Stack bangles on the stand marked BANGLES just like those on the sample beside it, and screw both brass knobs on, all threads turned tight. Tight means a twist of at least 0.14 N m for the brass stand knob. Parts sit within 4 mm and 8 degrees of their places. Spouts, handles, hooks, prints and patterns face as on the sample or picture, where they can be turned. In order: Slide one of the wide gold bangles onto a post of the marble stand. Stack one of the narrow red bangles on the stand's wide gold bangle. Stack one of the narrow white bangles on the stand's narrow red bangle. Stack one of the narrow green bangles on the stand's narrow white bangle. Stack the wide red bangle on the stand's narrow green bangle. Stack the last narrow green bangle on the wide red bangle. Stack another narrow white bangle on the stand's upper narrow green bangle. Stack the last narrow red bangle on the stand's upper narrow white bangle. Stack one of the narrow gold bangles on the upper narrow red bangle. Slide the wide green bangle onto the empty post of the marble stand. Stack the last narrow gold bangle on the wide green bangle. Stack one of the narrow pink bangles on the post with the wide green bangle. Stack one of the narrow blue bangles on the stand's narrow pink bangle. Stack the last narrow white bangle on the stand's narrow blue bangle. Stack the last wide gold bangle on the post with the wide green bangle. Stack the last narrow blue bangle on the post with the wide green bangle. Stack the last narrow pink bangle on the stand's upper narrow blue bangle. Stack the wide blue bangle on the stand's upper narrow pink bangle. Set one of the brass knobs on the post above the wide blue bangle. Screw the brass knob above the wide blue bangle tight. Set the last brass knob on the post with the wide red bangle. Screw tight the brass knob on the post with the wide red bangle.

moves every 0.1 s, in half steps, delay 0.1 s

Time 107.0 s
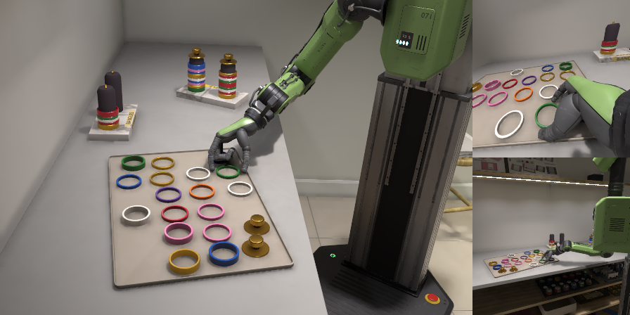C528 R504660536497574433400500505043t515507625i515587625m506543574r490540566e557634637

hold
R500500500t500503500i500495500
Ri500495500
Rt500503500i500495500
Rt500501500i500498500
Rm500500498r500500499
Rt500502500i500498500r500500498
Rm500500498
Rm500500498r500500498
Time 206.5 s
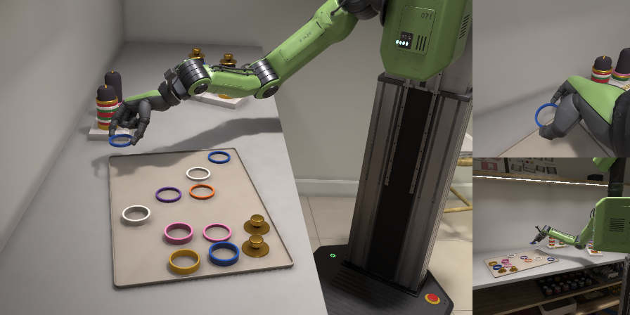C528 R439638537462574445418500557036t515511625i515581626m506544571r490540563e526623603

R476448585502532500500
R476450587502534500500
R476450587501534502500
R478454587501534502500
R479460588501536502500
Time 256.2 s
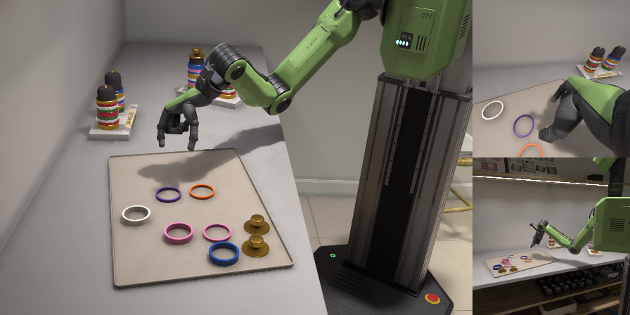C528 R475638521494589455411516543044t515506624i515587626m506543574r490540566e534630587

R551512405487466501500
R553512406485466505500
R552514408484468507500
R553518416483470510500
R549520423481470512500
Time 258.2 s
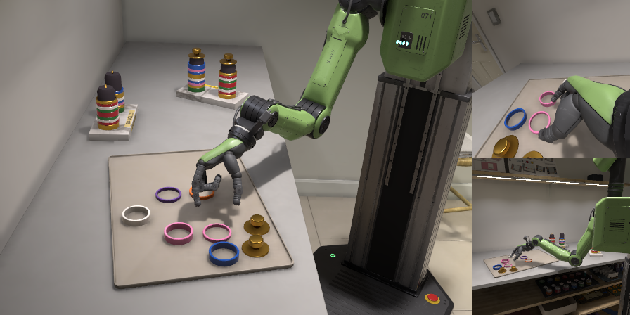C528 R499649481508574433401500488044t515506624i515587626m506543574r490540566e559641574

R502506484500498500500
R502514466500494500500
R501526459500494500500
R500534463500494500500
R501532478
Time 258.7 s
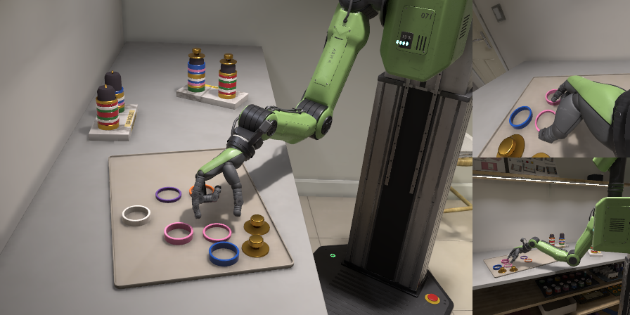C528 R499653474511574434401500484044t515506624i515587626m506543574r490540566e559639569

R501528494
R500526500
R500522500
R500512500
R500504502
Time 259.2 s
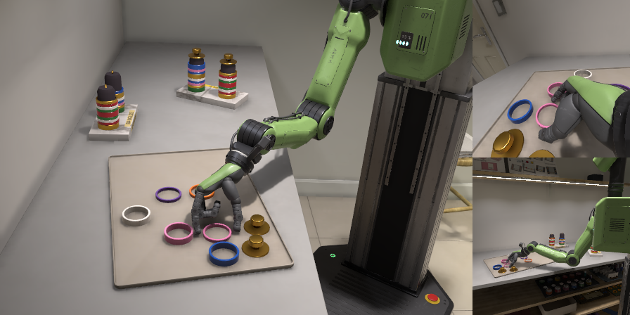C528 R500660472512574434401500483044t515506624i515587626m506543574r490540566e560639568

hold
hold
Rt500504500i500497500
Rt500505500i500496500
Ri500496500
Rt500504500i500496500
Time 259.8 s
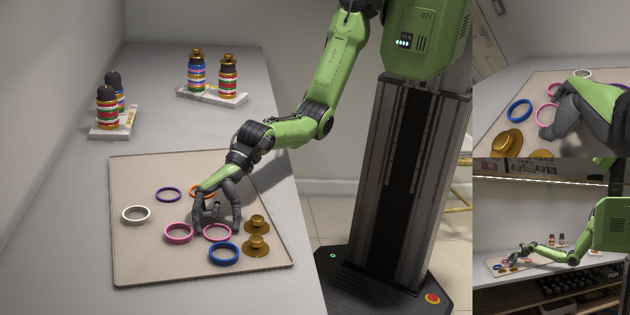C528 R499660472512574434401500483040t516509624i515585626m506543574r490540566e560639568

Rt500504500i500496500
R500500498i500495500
Rt499500500i500499500
Rt499501500i500498500m500500498r500500498
R500500500t500503500i500498500m500500497
Rr500500498
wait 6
R500482500
R497462503
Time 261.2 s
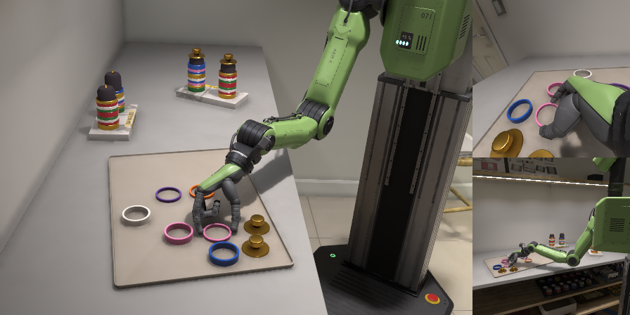C528 R499660472512574434401500483036t516512624i515582626m506543572r490540564e560639568

R483446519501508496500
R467442537502516492500
R452446555502522492500
R445454567503524495500
R443460575505526497500
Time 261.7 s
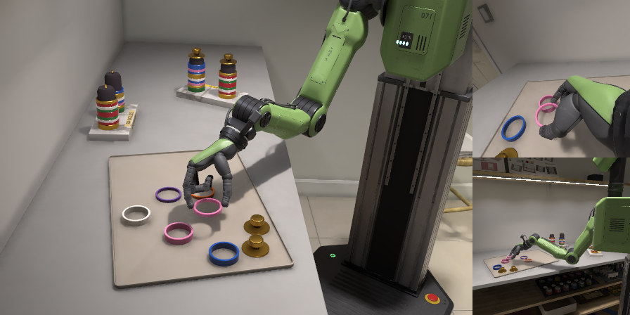C528 R493647480507574433400504494036t515512624i515582626m506543572r490540564e554637571

R442464579504526499500
R444470581502526500500
R444472581502528500500
R445472584502528500500
R447472584503528503500
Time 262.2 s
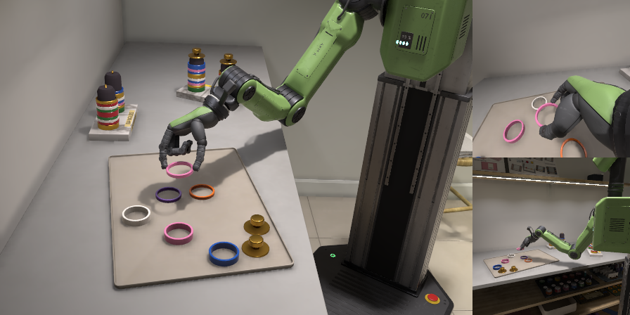C528 R477637501492576435402506519036t515512624i515582626m506543572r490540564e542635583

R449472587503530503500
R449472587501532502500
R451474587501532502500
R451476587504532501500
R451476587504534501500
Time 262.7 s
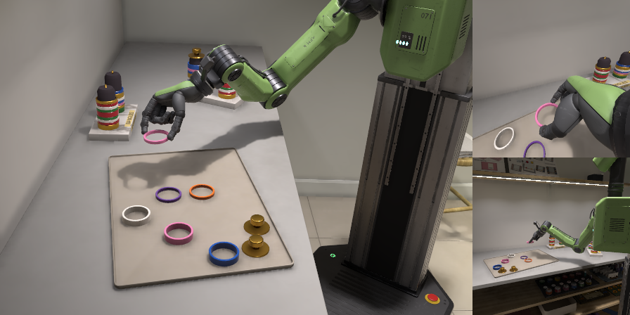C528 R462630525473576442411503546036t515512624i515582626m506543572r490540564e531628598

R453476588501534502500
R455476586501534502500
R457476587501536502500
R458478585501536502500
R460480585501536502500
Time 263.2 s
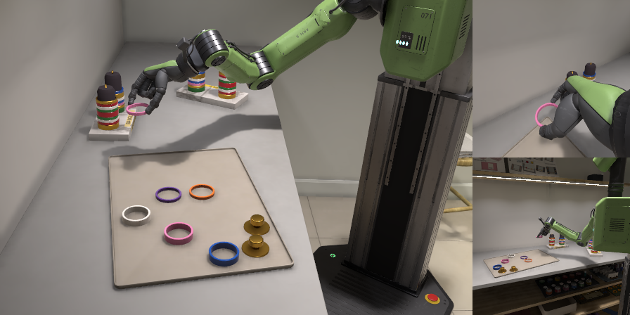C528 R448624549454577455431501572036t515512624i515582626m506543572r490540564e523619610

R462480584501536502500
R462480584501536502500
R464482584501536502500
R466484584501536502500
R465488586501534504500
